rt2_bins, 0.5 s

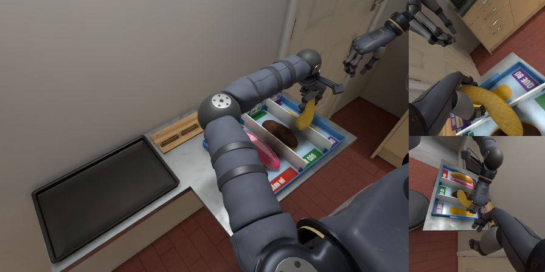R 433 -402 186, 0 1 -100, 38 93 0, 24, tips 15 27 124, 24 66 126, 7 66 125, -10 40 66, -21 39 59. L 457 -239 87, 6 11 -99, -14 98 10, 36, tips 16 -21 125, 21 -72 126, 4 -71 125, -10 -40 66, -21 -39 60. Base. Camera 57 349 672, 59 -29 -75, -48 -88 -4

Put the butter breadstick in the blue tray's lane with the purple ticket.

0 128 128 128 128 128 128 192 128 128 128 128 128 128 128 128 128 128 128 128 128 128 128 129 128 120 128 129 127 164 128 128 128 128 128 128 128 128 128 128 128 128 128 128 128 128 128 128
